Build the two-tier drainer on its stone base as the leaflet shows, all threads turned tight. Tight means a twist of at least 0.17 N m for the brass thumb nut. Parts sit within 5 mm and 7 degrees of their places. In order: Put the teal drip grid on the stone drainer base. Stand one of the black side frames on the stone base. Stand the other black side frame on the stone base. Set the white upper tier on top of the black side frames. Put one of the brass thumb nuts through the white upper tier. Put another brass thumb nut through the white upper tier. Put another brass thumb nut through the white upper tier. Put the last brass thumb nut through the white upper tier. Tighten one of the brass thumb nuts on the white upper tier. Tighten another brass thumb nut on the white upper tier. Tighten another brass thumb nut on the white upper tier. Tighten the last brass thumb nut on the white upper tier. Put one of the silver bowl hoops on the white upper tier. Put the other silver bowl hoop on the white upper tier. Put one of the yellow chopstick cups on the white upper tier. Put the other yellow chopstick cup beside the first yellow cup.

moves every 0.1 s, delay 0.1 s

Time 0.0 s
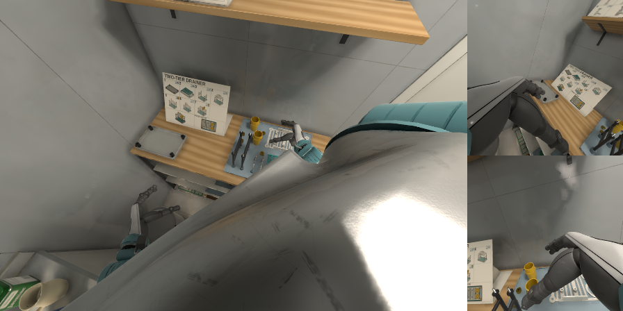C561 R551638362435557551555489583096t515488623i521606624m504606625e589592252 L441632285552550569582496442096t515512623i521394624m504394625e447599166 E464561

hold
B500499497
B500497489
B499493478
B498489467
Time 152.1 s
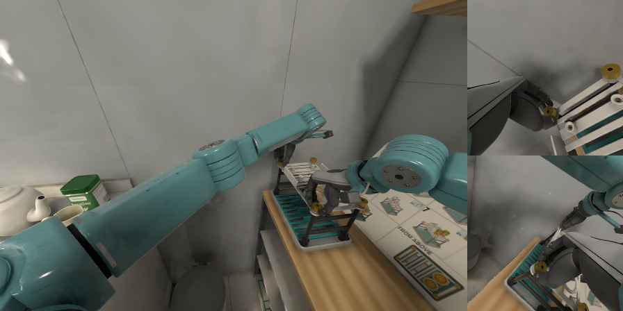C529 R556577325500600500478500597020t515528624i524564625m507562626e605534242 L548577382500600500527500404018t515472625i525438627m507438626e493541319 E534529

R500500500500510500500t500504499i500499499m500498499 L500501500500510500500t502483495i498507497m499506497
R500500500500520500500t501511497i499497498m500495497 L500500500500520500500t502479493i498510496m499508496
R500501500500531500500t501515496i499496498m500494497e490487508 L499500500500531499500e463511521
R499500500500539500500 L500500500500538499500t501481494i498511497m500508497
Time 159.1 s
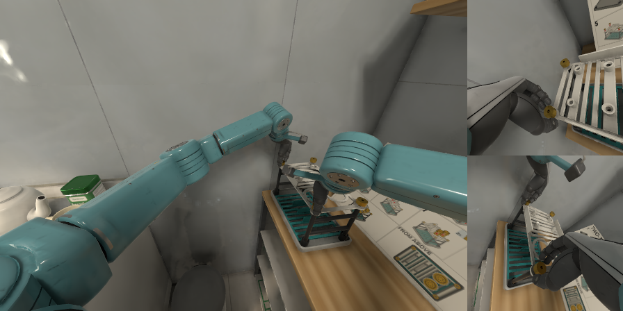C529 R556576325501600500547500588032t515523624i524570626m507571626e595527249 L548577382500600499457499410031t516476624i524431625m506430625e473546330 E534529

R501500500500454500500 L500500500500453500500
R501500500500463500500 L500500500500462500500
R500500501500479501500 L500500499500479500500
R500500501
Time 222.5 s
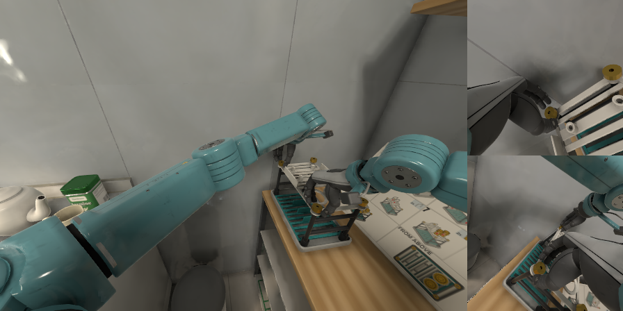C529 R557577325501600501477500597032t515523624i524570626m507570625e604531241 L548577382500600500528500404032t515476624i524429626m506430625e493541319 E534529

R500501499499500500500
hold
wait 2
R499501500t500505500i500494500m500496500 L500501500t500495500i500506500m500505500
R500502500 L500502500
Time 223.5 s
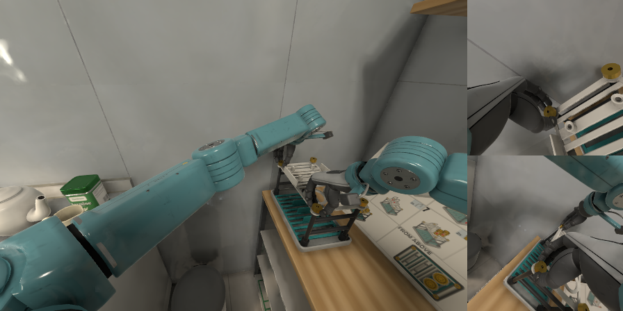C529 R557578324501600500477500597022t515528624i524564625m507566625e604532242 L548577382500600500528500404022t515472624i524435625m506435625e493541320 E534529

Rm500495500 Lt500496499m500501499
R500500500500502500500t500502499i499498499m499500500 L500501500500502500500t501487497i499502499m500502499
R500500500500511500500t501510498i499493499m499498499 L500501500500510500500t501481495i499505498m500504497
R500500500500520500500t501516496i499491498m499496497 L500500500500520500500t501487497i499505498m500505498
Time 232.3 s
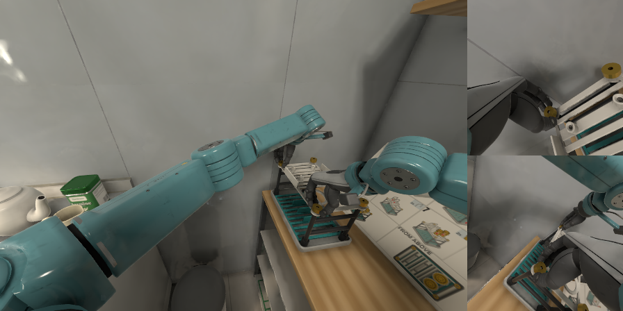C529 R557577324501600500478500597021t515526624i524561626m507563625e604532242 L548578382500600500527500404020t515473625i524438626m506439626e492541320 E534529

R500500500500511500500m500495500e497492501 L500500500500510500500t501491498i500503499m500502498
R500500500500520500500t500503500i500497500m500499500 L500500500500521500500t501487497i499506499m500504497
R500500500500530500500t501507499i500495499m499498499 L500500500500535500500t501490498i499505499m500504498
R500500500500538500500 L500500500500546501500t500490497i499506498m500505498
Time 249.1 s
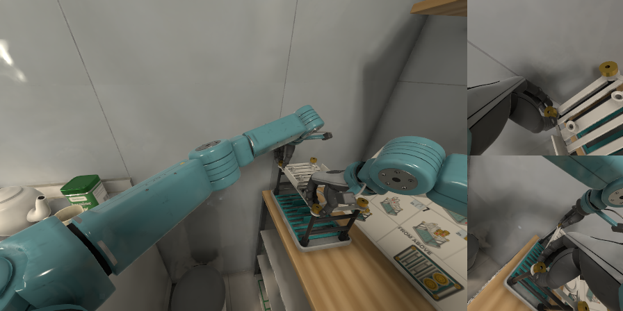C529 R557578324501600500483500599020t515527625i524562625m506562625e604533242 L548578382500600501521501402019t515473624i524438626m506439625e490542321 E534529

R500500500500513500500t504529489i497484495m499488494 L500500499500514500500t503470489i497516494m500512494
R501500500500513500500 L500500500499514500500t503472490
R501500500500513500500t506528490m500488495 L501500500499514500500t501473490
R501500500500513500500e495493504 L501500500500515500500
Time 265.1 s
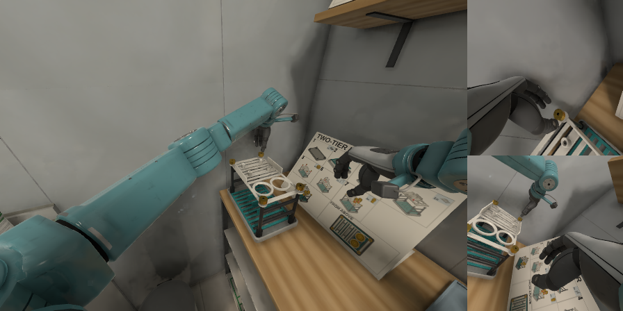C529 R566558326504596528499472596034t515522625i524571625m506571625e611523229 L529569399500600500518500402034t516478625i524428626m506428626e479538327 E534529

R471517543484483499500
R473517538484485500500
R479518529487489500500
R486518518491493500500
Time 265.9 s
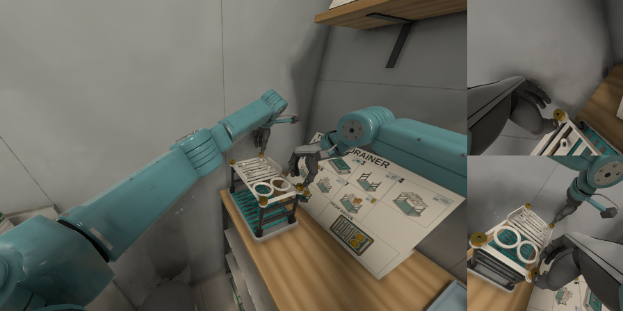C529 R552570346500600500471500596034t515522625i524571625m506571625e585530257 L529570399500600500519500402034t516478625i524428626m506428626e480538327 E534529

hold
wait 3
R501501500 L502500500
R503502499 L503501499
R503506499 L504502499
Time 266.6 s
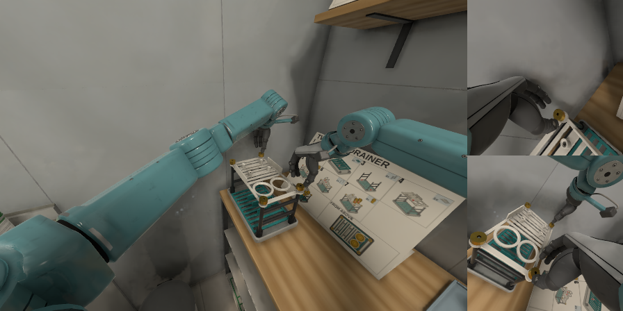C529 R552570346500600500472500596034t515522625i524571625m506571625e586530256 L529570399500600500519500402034t516478625i524428626m506428626e480538327 E534529

R502509499 L505505499
R502513500 L504508499
R502514500 L502510499
R500512500 L500512500
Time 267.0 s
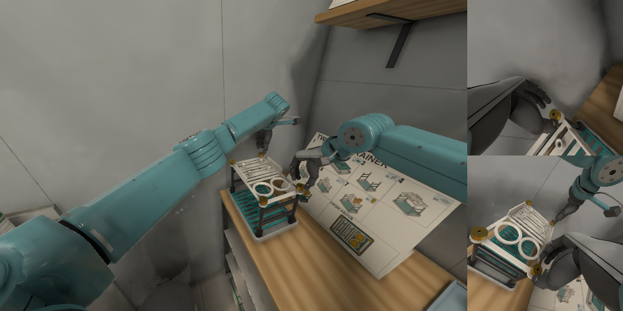C529 R553573346500600500472500596034t515522625i524571625m506571625e587532256 L531571399500600500519500402034t516478625i524428626m506428626e482539326 E534529

R499507500 L499512501
R500503500 L500510500
L500506500
hold
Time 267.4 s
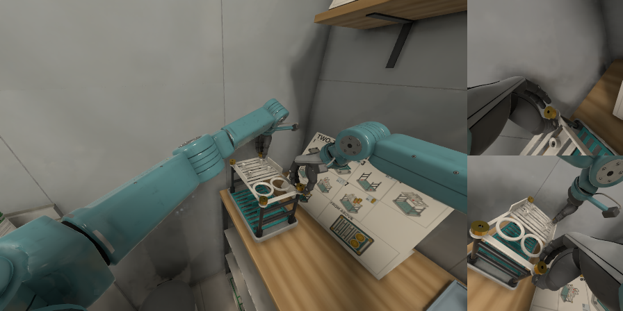C529 R553577346500600500472500596034t515522625i524571625m506571625e588534256 L531577399500600500519500402034t516478625i524428626m506428626e481542326 E534529

R500500500
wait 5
L499500500
hold
hold
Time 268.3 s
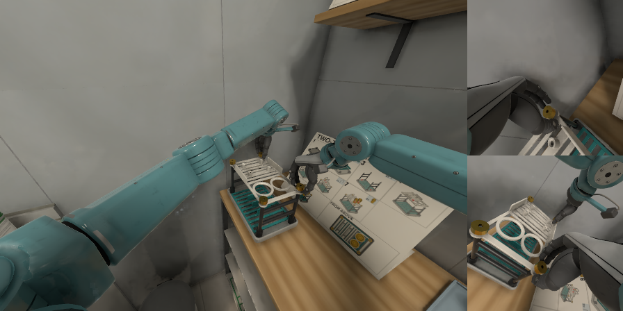C529 R553577346500600500472500596034t515522625i524571625m506571625e588534256 L531577399500600500519500402034t516478625i524428626m506428626e480543327 E534529

hold
Rt500506500i500495500m500495500 Lt499494500i500506500m500506500
hold
Rt500506500m500495500 L500500500500501500500t500494500i500506500m500506500
Rt500505500i500495500m500495500 Lt500494500i500506500m500506500
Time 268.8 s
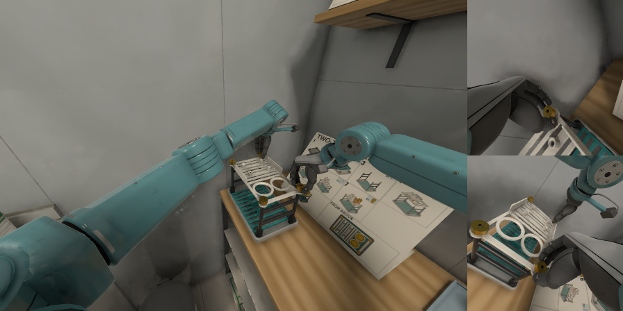C529 R553577346500600500472500596025t515527625i524567625m506567625e588534256 L530577399500600500519500402025t515473625i524433626m506433626e480543327 E534529

R500500500500501500500t500505500i500495500m500495500 Lt500495500i500506500m500506500
Rt500500499i500495500m500494500 Lt500500499i500506500m500501500
Ri500495500m500494500 L500500500500501500500t500495498i499503499m500503498
R500500500500502500500t500506498i499498499m500498498 L501501500500503500500t501487496i498505498m500506497
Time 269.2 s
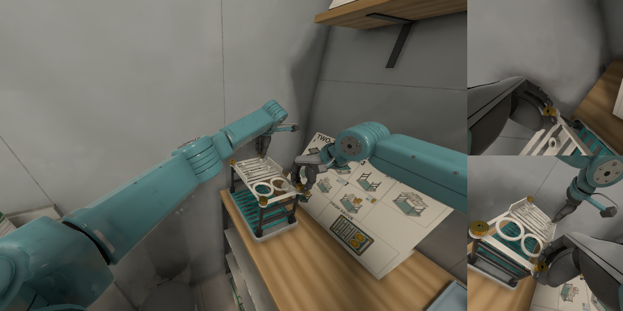C529 R553577346500600500472500596019t515528625i524563626m506562626e588534256 L530577399500600500518500402020t515472625i525437626m507436626e480543327 E534529

R500500500500510500500t501515496i499496498m500496497e499491500 L501500500500510500500t502482495i498507497m499508497
R500500499500520500500t502521494i499494497m500494496 L500500500500519500500t501486496i499506498m499506498
R500500500500531500500t502520494i499492497m499492496 L500500500500530500500
R500500501500538500500 L500500500500537500500e469507510
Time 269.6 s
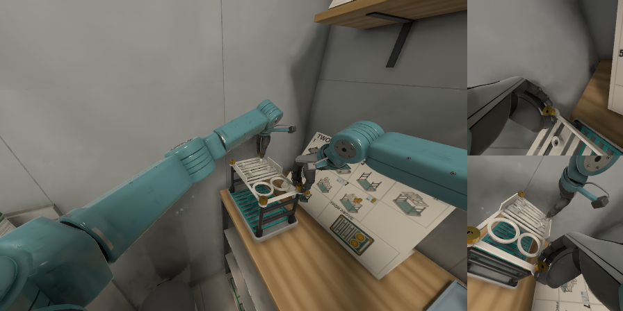C529 R553577345500600500487500599017t515530624i524563625m507562625e587530256 L530577399500600500503500400017t515470624i524437626m506437625e475545329 E534529

R500500501500541500500t502518495e478492510 L500500500500540500500t501485496i499507498m500507497
R500499501500542500500m500492497e474507514 L500500500500540500500
R500499501500543500500e469516516 L500500500500540500500t500484495i498508497
R500500500500540500500 L500500501500537500500t500483494i498509497m500508496
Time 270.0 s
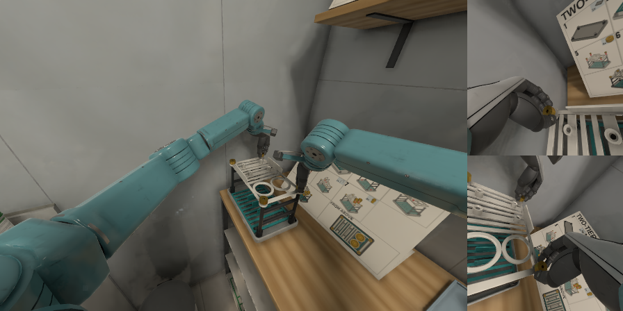C529 R553577346500600500550500587016t515531624i524562625m506562625e579528259 L530577399499600500443500418016t516469624i524438625m505437625e465547332 E534529

R500500500500526500500 L501500501500524499500
L501499500t500482494m501507497
hold
L501499500500500501500
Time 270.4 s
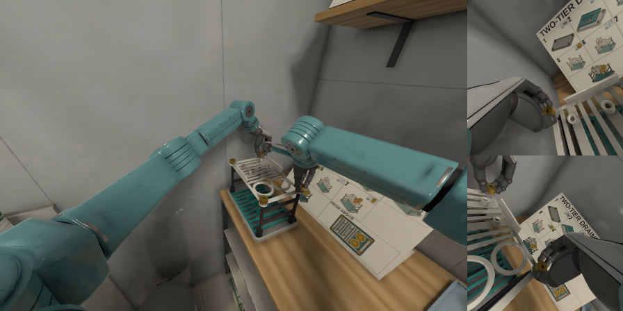C529 R553577345500600500574500568016t514531624i524562625m506562625e569531263 L530577399501600500422501437016t516469624i524438625m506438625e465546332 E534529

hold
hold
Rt503514496i498494498m500494497 Lt499486496i499506498m500505498
R500499500500499500500t501505499i499498499m500498499 L501499500500499500500t500495499i500502499m500502499
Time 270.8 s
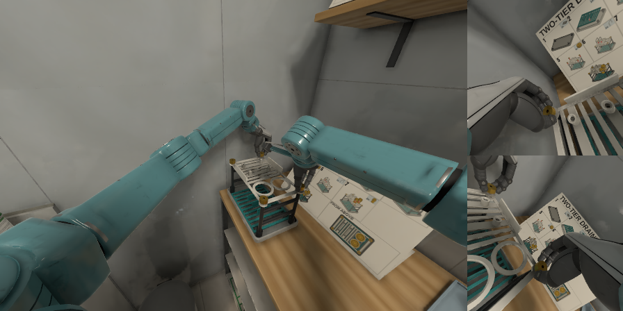C529 R553577345500600500574500568016t514531624i524562625m506562625e569531263 L530577399500600500422500437016t516469624i524438625m506438625e466545332 E534529

R500498500500498500500t500499500i500501500m500501500 L501498500500498500500t500501500i500499500m500499500
R500498500500495500500t500499500m500501500 L500497500500495500500t500501500m500499500
R500498500500488500500t500498500i500502500m500502500 L500498500500488500500t500501500i500498500m500498500
R500499500500480500500t500498500i500502500m500502500 L500500500500479500500t500501500i500497500m500498500
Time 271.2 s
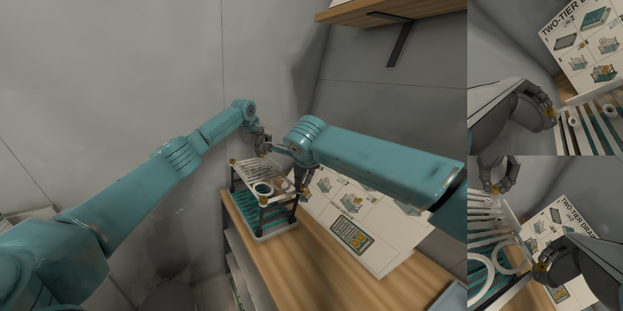C529 R553577345500600500569500572020t515529625i524564625m506564625e570531263 L530576399500600500426500433021t516472625i524437625m506436625e466545332 E534529

R500500500500469500500t500494500i500506500m500506500 L500501500500469500500t500505500i500493500m500494500
R501501500500460501500m500506500 L500501500500461501500
R501500500500457501500t500496500e530508486 L500500500500457500500
R501500500500457500500 L501499499501456500500t500501500m500498500
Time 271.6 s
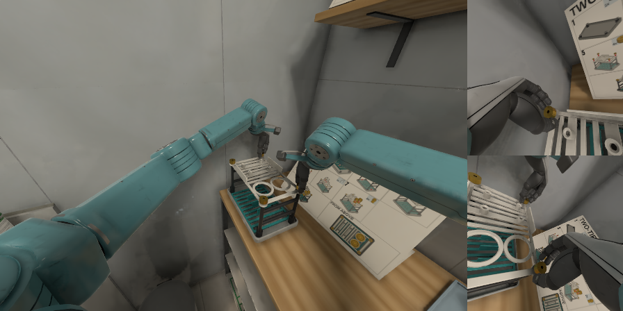C529 R553577345500600499528501596031t514524625i524569625m506570625e581532259 L530577399499600500465500406031t515476625i524431625m506431625e466546332 E534529

R499500500500459500500 L500500500501459500500
R500500500500462500500t501500500 L500500500500462500500
R501500500501472500500 L500500500500472500500
L500500499500487500500
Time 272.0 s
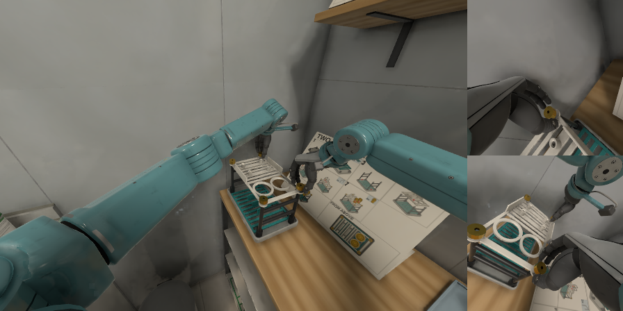C529 R553576345500600500472500596032t515523625i524570625m506571625e587537256 L530576399500600500522500403032t515477625i524430625m507430625e480542327 E534529

R500500500500497500500
hold
hold
hold
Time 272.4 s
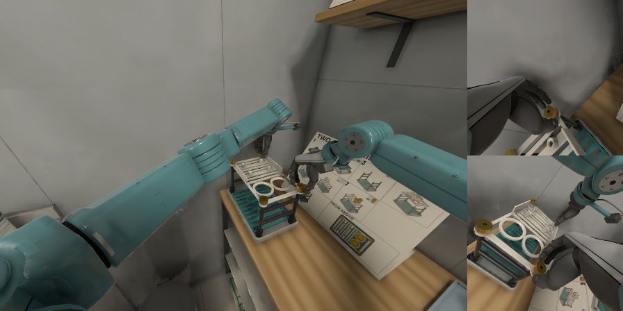C529 R553576346500600500466500594032t515523625i524570625m506571625e587539256 L530576399500600500528500404032t515477625i524430625m507430625e484540325 E534529

hold
R499500500
hold
R499500500
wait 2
Rt500501500i500501501m500499500 Lt500498500
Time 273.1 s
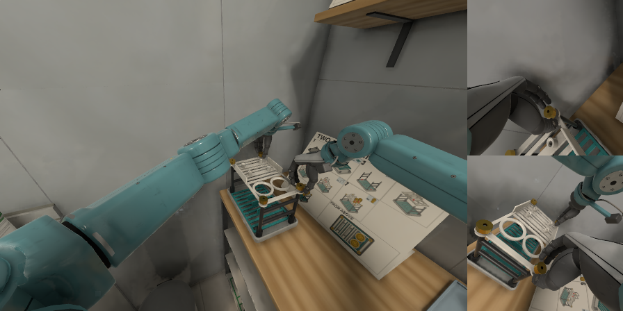C529 R553576346500600500466500594032t515523625i524570625m506571625e587539257 L530576399500600500528500404032t515477625i524430625m507430625e484540325 E534529

R500501500t500506500i500497501m500495500 L500501500t500494500i500505500m500505500
R500502500i500496500 L500502500
Rt500505500i500494500m500495500 Lt500494500
R500501500500501500500t500502500i500494500m500495500 L500501500500501500500t500495500i500505500m500505500
R500501500t500499500i500495500m500495500 Lt500495500i500505500m500505500
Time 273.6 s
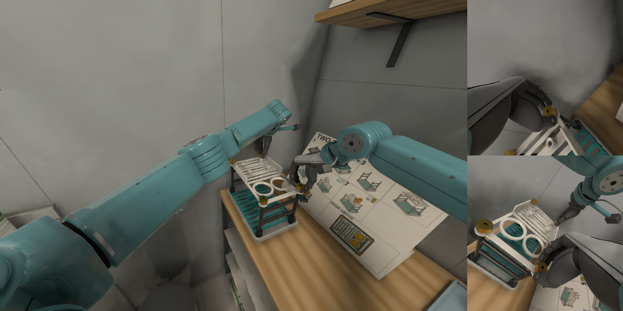C529 R553577345500600500466500594023t515528625i524566626m506565625e587539257 L530577399500600500528500404021t516471625i524435625m506434625e484541325 E534529

Rt500499500i499494500m500495500 Lt499500500i500505500m499500500
Ri499494500m500500499 Lt500495498i499501499m500501499
R500500500500502500500t500502499i500499499m500499499 L500501500500502500500t500488496i499504498m500504498
R501500499500511500500t501509498i499497498m500496498 L500500500500511500500t501485495i499505498m500506497
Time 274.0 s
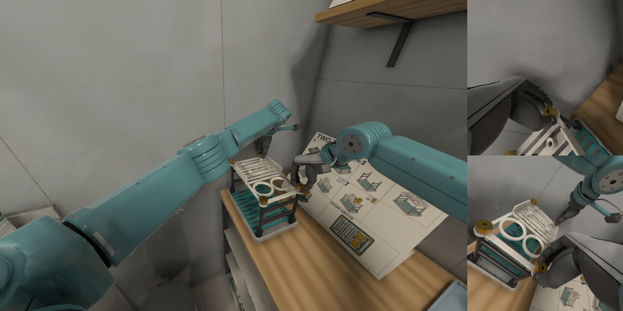C529 R553577346500600500467500594020t515526625i524561626m506563625e587539257 L530577399500600500527500404018t515470625i524437625m506436625e484541325 E534529

R501500499500521500500t501516496i499494497m500492498e502489498 L500500500500520500500m500506498
R500500500499531500500t501513497 L500500501500531500500
R500500500499540500500 L500500501500540500500t501485495i498507498m500507498e463509513
R500500500500544500500t501512497i498492498m499491497 L500500501500545500500t501483495m500508497
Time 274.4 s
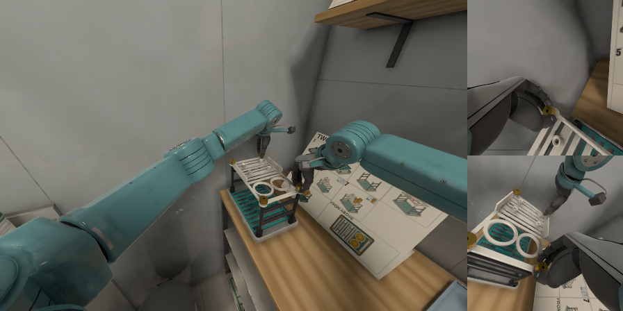C529 R553577346500600499501501600017t515530624i524561625m507563626e587535257 L530577399500600500493500400016t516468624i524437625m506436625e474545329 E534529

R500500500500545500500t501514496m499490496 L500500500500546500500t501482494i498508498
R500500500500545500500t501516495i498491497 L500499500500545500500
R500500499500542500500t501517495m500490496e461494514 L501499501500542499500
R500500499500527500500t501514496i499492498m500491497 L501499501500527499500
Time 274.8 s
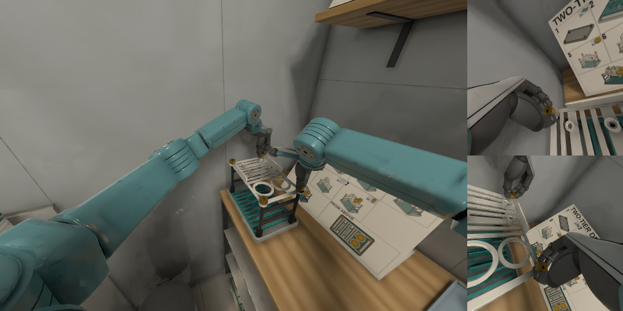C529 R553577346500600500562500579016t515530624i524561625m506562626e576532261 L530577398499600500434500425016t516468624i523437625m506437625e464547332 E534529

Rt501516495i498492497m500490496
Rt501517495i498491497
R500500499500500500500
hold
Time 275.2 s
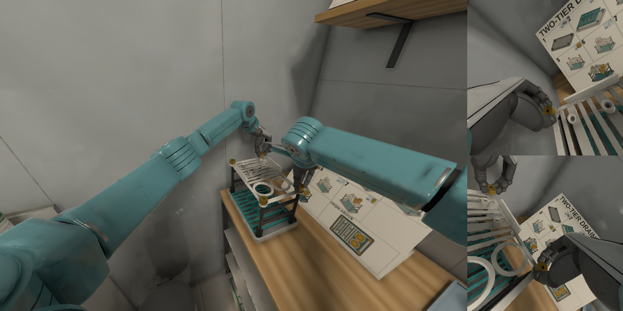C529 R553577346500600500574500568017t516530624i524561625m507562626e569531263 L530577399500600500422500437016t516469624i523438625m506437625e466546332 E534529

hold
R500500499499499500500t501513497i499493498m499492497 Lt500486496i499505498m500505498
Rt500504499i500498499m500497499 L501499500500499500500t500495499i500502500m500502500
R500499499499497500500t500499500i500501500m500501500 L501498500500498500500t500501500i500499500m500499500
R500498499500495501500t500499500i499501500 L501497500500495500500t500501500i500499500m500499500
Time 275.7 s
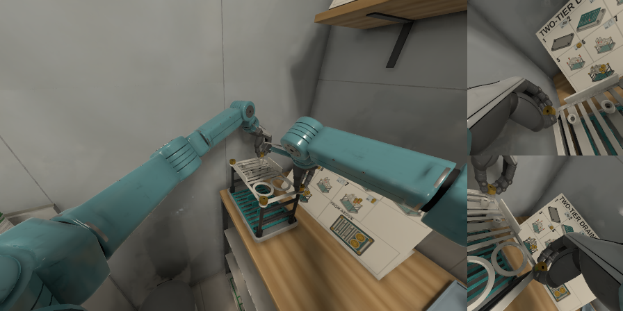C529 R553577346500600500574500568017t516529624i525561625m507562626e569531263 L530577399500600500422500437017t516469624i524438625m506437625e466546332 E534529

R500498499500488501500t500498500i499502500m500502500 L501498500500488500500t500501500i500498500m500498500
R500499499500479500500t500498500i500502500m500502500 L500499500500479500500t500501500i500497500m500497500
R500500500500468500500t500495500i500507500m500506500 L500500500500468500500t500505500i500494500m500494500
R500500500500460501500i500508500m500506500 L500500500500460501500t500506499
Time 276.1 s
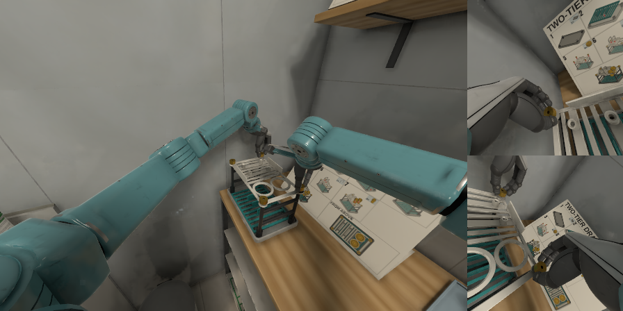C529 R553577345500600500561500579022t516527625i524564626m507565626e575531262 L530577399500600500435500424022t516472625i524435625m506435625e465546332 E534529

R500500500500457501500t500497500i499506500e528508489 L501500499500457501500t500504499i500496500
R500500500500457500500i500502500 L501500499501457500500
R500500500500459500500 L500500500501459500500
R501500500500462500500m499500499 L500500501500462500500
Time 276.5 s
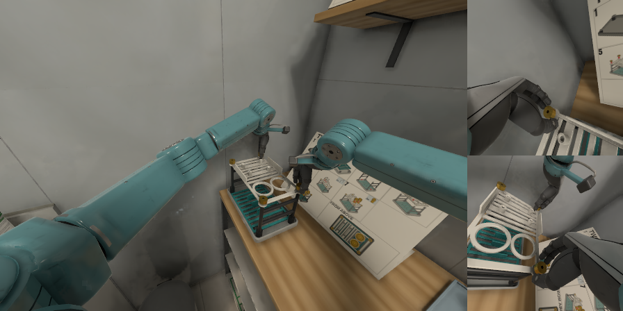C529 R552577345500600500505500600033t516523625i524571626m507571626e586534257 L530576399500600500489500401032t516477624i524430625m507430625e471545330 E534529

R501500500500472500500 L501499500500472500500t499500501
R500500500500487500500
L499500500500497500500
R499500500500500500500
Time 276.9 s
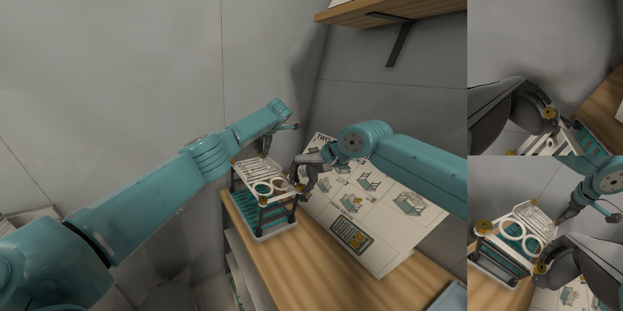C529 R553576345500600500467500594033t515523625i524571626m506571625e587538257 L530576399500600500528500404032t515477624i524430625m507430625e485540324 E534529

Rt500501500i500498500 Lt500498500
R501501500t500506500i500494500m500496500 L501501500t500494500i500505500m500505500
R500503500i500494500 L500502500
Ri500493500m500496500 L500503500t500494500i500505500
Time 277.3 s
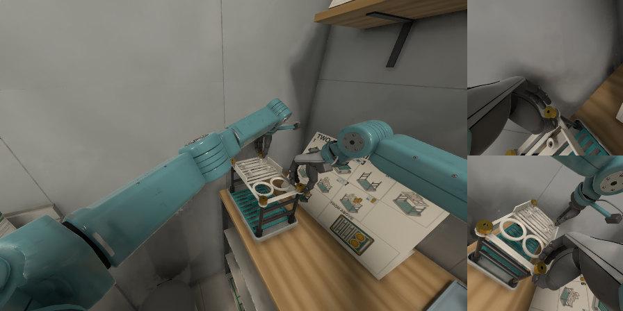C529 R553576345500600500466500594030t516524625i524569626m506570625e587538257 L530576399500600500528500404029t515475625i524431625m506431625e485540324 E534529

Rt500505500i500493500m500495500 L500502500500501500500t500495500i500505500m500505500
R501500500500501500500t499500500i500493500 Lt500495500i500505500m500505500
Ri499498499m500495500 Lt500500499i500505500m500499500
Ri499499499m500495500 L500500500500501500500t500494498i500502499m500502499
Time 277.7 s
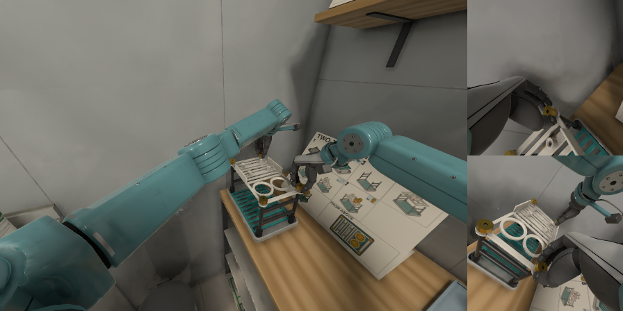C529 R553577345500600500466500594020t516529625i525562626m506565625e587539257 L530577399500600500528500404020t515470625i524436626m507435625e484541325 E534529

R500501500500501500500t500507498i499494498m500499499 Lt501487496i499504498m500505498
R500500500500507500500t501515496i499491498m500497498 L500500500500507500500t501482494i499506497m499508497
R501500500500516500500t502521494i498488497m500494497e501491498 L500500500500516500500t501486496i499505498m499506498e476506511
R500500500500527500500t501514497i498491498m500495498 L500500500500527500500
